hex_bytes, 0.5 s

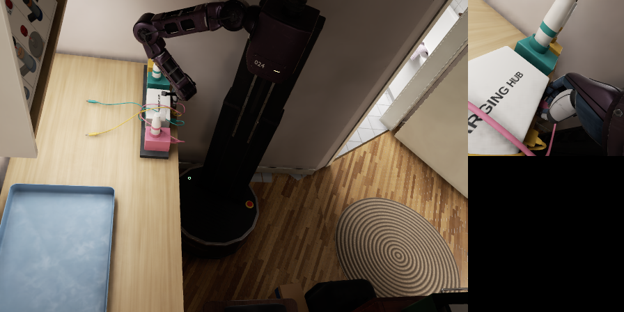R 46 1239 1224, -8 100 2, -8 -3 100, 15, tips 11 26 104, 20 53 105, 4 53 105, -9 36 47, -18 35 43. Base. Camera 1290, 19 77 61, 97 -24 0

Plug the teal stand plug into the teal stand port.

8007FA7FF800800800A7B8087A78038088478028118478038027E685A7F87EA848800800800
